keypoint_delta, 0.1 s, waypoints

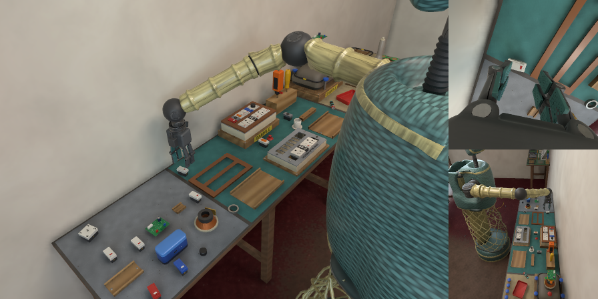R -216 838 1043, 0 100 0, 85 0 -53, 53. Camera 933, -3 61 79, 100 6 0

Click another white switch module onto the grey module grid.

R478531497497499502497501502
